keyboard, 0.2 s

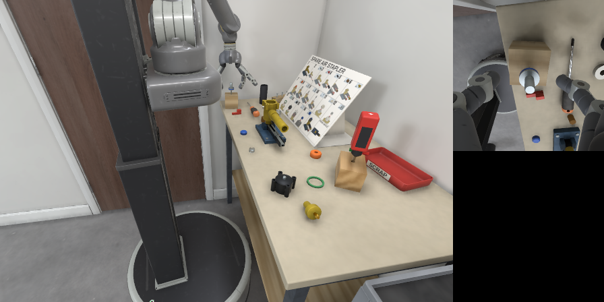R 19 355 1187, 3 100 0, 100 -3 1, 81, tips 0 -53 176, 30 123 158, 0 51 178, -30 125 157. Base. Camera 1295, -1 54 84, 100 1 0

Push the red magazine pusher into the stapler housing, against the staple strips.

> d2 s8 e4 j1 x24 thumb 0 9 -10 middle 0 -9 -10
